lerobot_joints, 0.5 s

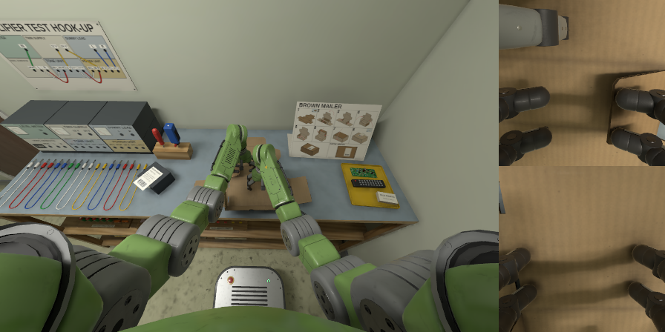R joints -18 9 31 59 138 121 64, 528 -48 17, 2 1 -100, -5 100 1, 85, tips 19 -50 146, 18 51 146, -18 50 146, -18 -50 147. L joints -14 36 5 56 146 117 68, 608 35 43, 1 -10 -99, -4 99 -10, 48, tips 18 32 131, 18 -32 130, -18 -32 130, -18 32 131. Torso joints 791. Base. Camera 101 0 778, 58 1 -81, 2 -100 0
{"right_j1.pos": -18.5, "right_j2.pos": 8.6, "right_j3.pos": 31.4, "right_j4.pos": 59.1, "right_j5.pos": 138.4, "right_j6.pos": 121.2, "right_j7.pos": 64.2, "right_grip.pos": 67, "right_thumb_x.pos": 18.6, "right_thumb_y.pos": -50.2, "right_thumb_z.pos": 146.1, "right_index_x.pos": 18.4, "right_index_y.pos": 50.5, "right_index_z.pos": 146.4, "right_middle_x.pos": -18.4, "right_middle_y.pos": 50.0, "right_middle_z.pos": 146.4, "right_ring_x.pos": -18.4, "right_ring_y.pos": -49.7, "right_ring_z.pos": 146.5, "left_j1.pos": -14.5, "left_j2.pos": 36.4, "left_j3.pos": 4.7, "left_j4.pos": 56.2, "left_j5.pos": 146.2, "left_j6.pos": 117.4, "left_j7.pos": 67.9, "left_grip.pos": 38, "left_thumb_x.pos": 18.5, "left_thumb_y.pos": 32.5, "left_thumb_z.pos": 130.7, "left_index_x.pos": 18.4, "left_index_y.pos": -31.7, "left_index_z.pos": 130.3, "left_middle_x.pos": -18.4, "left_middle_y.pos": -31.9, "left_middle_z.pos": 130.4, "left_ring_x.pos": -18.4, "left_ring_y.pos": 32.4, "left_ring_z.pos": 131.0, "t1.pos": 790.8, "forward.pos": 0.0, "left.pos": 0.0, "turn_left.pos": 0.0}

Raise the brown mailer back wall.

{"right_j1.pos": -18.4, "right_j2.pos": 9.4, "right_j3.pos": 29.3, "right_j4.pos": 58.2, "right_j5.pos": 140.1, "right_j6.pos": 118.4, "right_j7.pos": 65.7, "right_grip.pos": 71, "right_thumb_x.pos": 18.6, "right_thumb_y.pos": -50.2, "right_thumb_z.pos": 146.1, "right_index_x.pos": 18.4, "right_index_y.pos": 55.3, "right_index_z.pos": 147.4, "right_middle_x.pos": -18.4, "right_middle_y.pos": 49.6, "right_middle_z.pos": 146.5, "right_ring_x.pos": -18.4, "right_ring_y.pos": -44.7, "right_ring_z.pos": 147.5, "left_j1.pos": -9.3, "left_j2.pos": 31.5, "left_j3.pos": 10.5, "left_j4.pos": 64.6, "left_j5.pos": 138.4, "left_j6.pos": 119.4, "left_j7.pos": 60.8, "left_grip.pos": 38, "left_thumb_x.pos": 18.5, "left_thumb_y.pos": 32.5, "left_thumb_z.pos": 130.2, "left_index_x.pos": 18.4, "left_index_y.pos": -32.7, "left_index_z.pos": 130.6, "left_middle_x.pos": -18.4, "left_middle_y.pos": -32.7, "left_middle_z.pos": 130.4, "left_ring_x.pos": -18.4, "left_ring_y.pos": 32.3, "left_ring_z.pos": 130.2, "t1.pos": 789.8, "forward.pos": 0.0, "left.pos": 0.0, "turn_left.pos": 0.0}
